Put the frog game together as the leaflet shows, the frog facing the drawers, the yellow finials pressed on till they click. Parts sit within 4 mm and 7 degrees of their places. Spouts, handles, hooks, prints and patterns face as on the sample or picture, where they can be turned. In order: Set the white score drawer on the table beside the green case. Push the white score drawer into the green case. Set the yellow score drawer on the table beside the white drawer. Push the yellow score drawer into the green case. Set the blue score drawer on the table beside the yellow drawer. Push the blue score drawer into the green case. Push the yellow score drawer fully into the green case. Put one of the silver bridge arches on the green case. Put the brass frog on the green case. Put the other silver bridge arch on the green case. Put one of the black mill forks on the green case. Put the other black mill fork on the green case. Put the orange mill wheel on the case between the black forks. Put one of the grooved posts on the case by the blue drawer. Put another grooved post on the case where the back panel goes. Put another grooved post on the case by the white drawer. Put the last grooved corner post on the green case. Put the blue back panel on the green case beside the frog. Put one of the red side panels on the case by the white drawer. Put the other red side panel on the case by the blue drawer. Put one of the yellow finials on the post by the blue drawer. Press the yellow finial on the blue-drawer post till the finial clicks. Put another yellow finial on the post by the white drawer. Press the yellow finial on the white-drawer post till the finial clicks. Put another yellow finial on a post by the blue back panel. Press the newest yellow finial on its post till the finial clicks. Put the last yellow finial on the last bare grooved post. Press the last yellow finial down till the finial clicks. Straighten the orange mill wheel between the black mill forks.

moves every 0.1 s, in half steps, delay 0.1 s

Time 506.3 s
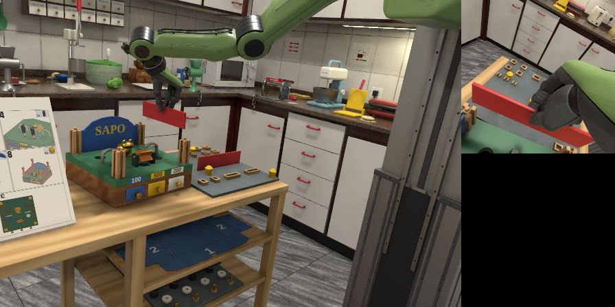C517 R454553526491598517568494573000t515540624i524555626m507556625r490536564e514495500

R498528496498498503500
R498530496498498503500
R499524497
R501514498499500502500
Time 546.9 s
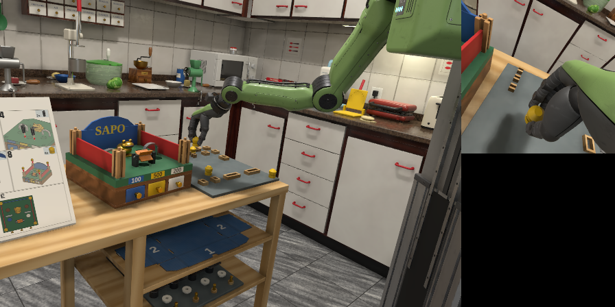C517 R478580546487599492437498578018t515527624i524560626m506560625r490542556e574528523

R439450428496482496500
R439454426494482497500
R439458424494482497500
R442462420494480497500
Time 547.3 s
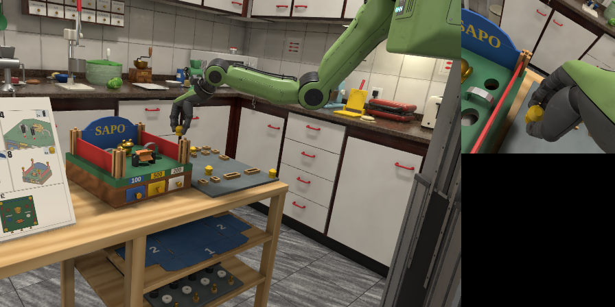C517 R465569531491599488428502569018t514527624i525560626m506560625r489543556e562526515

R442466418494478499500
R442472414496476500500
R444474414496476502500t504515496i497490497
R446478412496476502500
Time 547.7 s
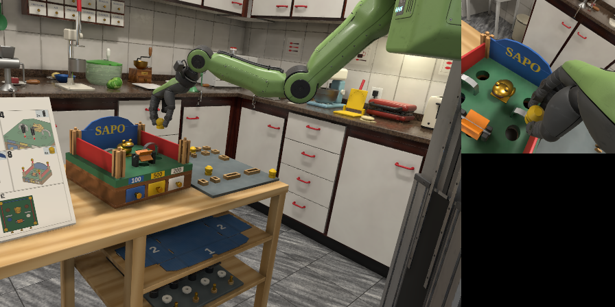C517 R453561513495598483417506556018t514527624i525560626m506560625r489543556e549521505

R448484412498474502500
R454490417498474502500
R461494426500478502500t502516496i498489496
R470498435500482502500
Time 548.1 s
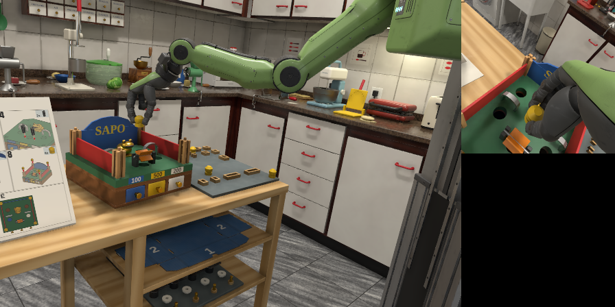C517 R442558495498598481408506539018t516527624i524560626m506559625r489543556e539515494

R477500445500484502500
R487500469m500494498
hold
hold
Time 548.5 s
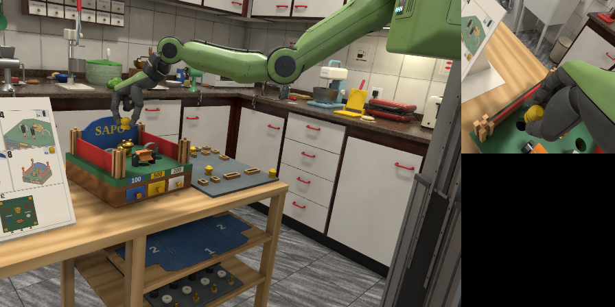C517 R437557484499598480404505529017t515527624i524559626m506560625r489543556e535510489

hold
R509486509
R520476522502504498500
R536486544504508496500
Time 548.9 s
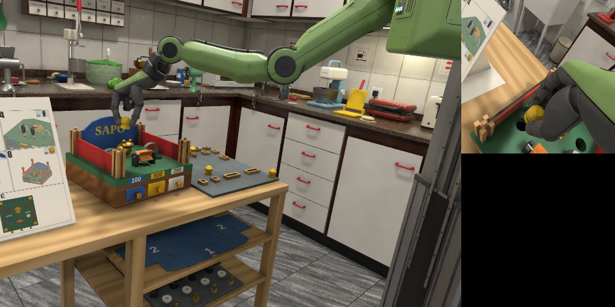C517 R437556484499598480405505529017t515527624i524559626m507560625r489543556e535511489

R550502559505510494500
R560510564507510493500
R562510561507510493500t502517495m499494497
R561510552507508495500t502518495i497489496m499493497
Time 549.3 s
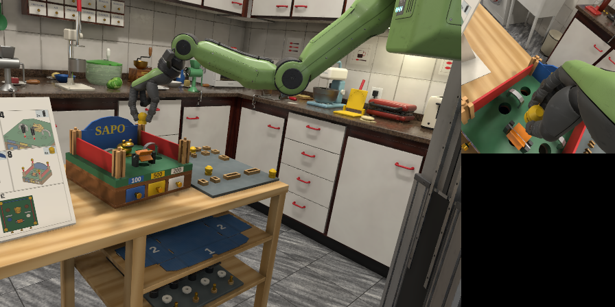C517 R447555496501599484407507536017t515527624i524559626m507560625r489543556e543518495

R558508546507508495500
R551506537507506495500t503518495
R541506528504504496500
R524504517502502496500
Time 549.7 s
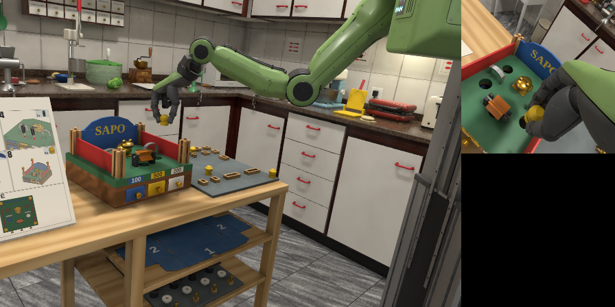C517 R460557506504599489409508542017t515527624i523559626m506560625r489543556e552524501

hold
hold
R500500498500500500500
R500500500
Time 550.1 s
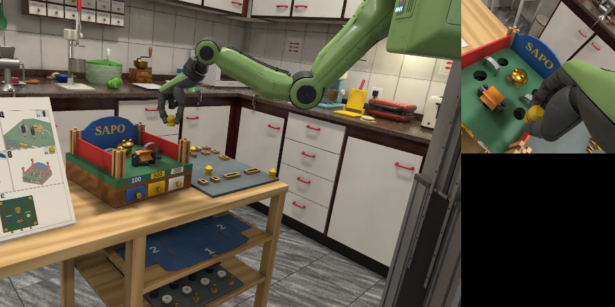C517 R463558508505599490410509543017t515527624i523559626m506560625r489543556e554525503

B500500501
R500500500 B504500511
B511500528
R496502496 B518501546
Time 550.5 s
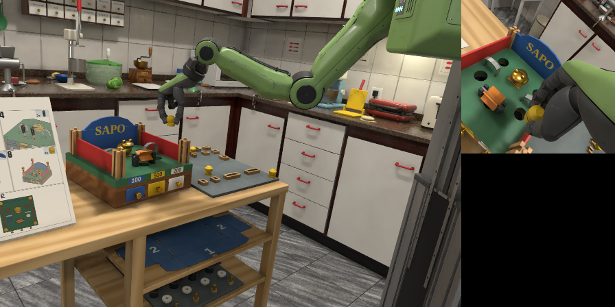C517 R462557507505599490410509542017t515527624i523559626m506560625r489543556e553525502

Rt501518495m500494497 B522501557
R493502495 B523501560
B520501554
B515501542
